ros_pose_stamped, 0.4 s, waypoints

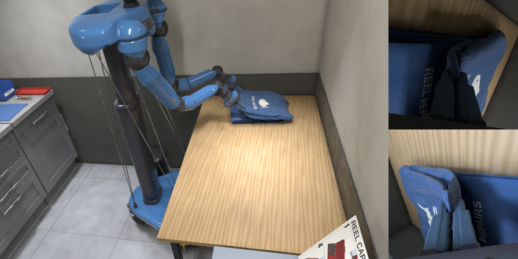R 544 169 112, 68 6 -73, -73 -3 -69, 8. L 534 386 113, 68 5 -73, 73 4 68, 7. Base. Camera 542 -1449 1096, -16 81 -57, 99 12 -11
right_pose: {position: {x: 0.5442, y: 0.1694, z: 0.1124}, orientation: {x: -0.675, y: 0.639, z: -0.244, w: 0.277}}
right_gripper: {position: 0.0079}
left_pose: {position: {x: 0.5339, y: 0.3859, z: 0.1132}, orientation: {x: 0.638, y: 0.677, z: 0.269, w: 0.250}}
left_gripper: {position: 0.0071}
base: {forward: 0.0000, left: 0.0000, turn_left: 0.000}

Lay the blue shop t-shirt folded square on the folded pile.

right_pose: {position: {x: 0.5295, y: 0.1687, z: 0.1008}, orientation: {x: -0.676, y: 0.641, z: -0.245, w: 0.268}}
right_gripper: {position: 0.0065}
left_pose: {position: {x: 0.5192, y: 0.3862, z: 0.1014}, orientation: {x: 0.640, y: 0.676, z: 0.264, w: 0.251}}
left_gripper: {position: 0.0067}
base: {forward: -0.0001, left: 0.0001, turn_left: 0.000}
